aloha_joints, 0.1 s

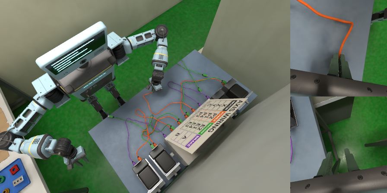R joints 114 76 -91 125 70 -76 57, 473 -360 168, 42 -4 -91, -9 -100 0, 31. L joints 118 79 -119 130 84 -65 -50, 333 326 41, -4 -17 -98, -99 17 1, 4. Torso joints 440. Base. Camera 801 -58 1198, -37 23 -90, 65 76 -7
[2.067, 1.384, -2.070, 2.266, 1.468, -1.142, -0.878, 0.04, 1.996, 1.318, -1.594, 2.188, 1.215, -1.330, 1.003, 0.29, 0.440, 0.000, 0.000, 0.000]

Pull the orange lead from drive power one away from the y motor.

[2.087, 1.362, -2.152, 2.248, 1.428, -1.081, -0.868, 0.00, 1.997, 1.319, -1.594, 2.189, 1.216, -1.331, 1.003, 0.29, 0.440, 0.000, 0.000, 0.000]
